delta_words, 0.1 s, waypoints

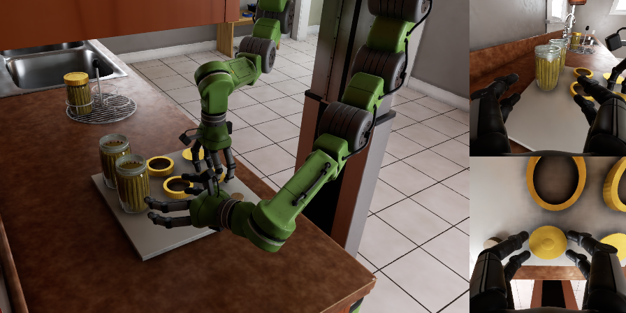R -31 617 901, 0 100 0, -59 0 81, 60, tips 19 -38 147, 18 38 147, -18 39 147, -18 -39 147. L -114 560 724, -79 21 58, 59 0 81, 94, tips 18 55 146, 18 -55 147, -18 -56 147, -18 55 147. Base. Camera 1555, 2 53 85, 100 -4 0

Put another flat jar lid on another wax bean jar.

R left 1 up 1 tipaway 0 close 18t500507499i500491500m500491500r500509500 L right 1 near 1 tipaway 0 close 1t500500500i500500500m500500500r500501500 B500500500
